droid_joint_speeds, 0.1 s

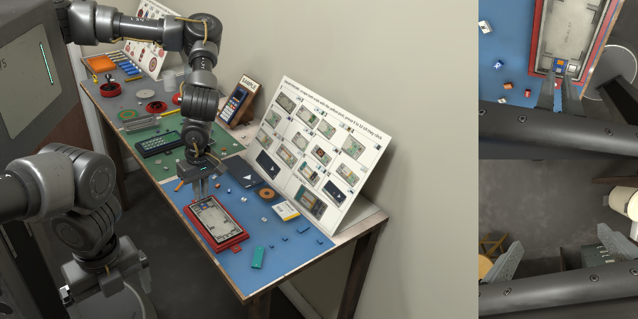R joints 110 50 -122 131 -70 0 -147, 400 -330 178, 0 0 -100, 73 69 0, 110. L joints 84 15 -109 101 -71 -10 -54, 460 108 54, 0 0 -100, -76 -65 0, 11. Torso joints 785. Base. Camera 666 -714 797, -10 80 -60, 99 12 0

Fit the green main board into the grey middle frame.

[0.00, 0.00, 0.00, 0.01, 0.00, 0.00, 0.02, 0.00, 0.00, 0.01, 0.00, 0.01, 0.00, -0.01, 0.01, 0.90, 0.000, 0.000, 0.000, 0.00]
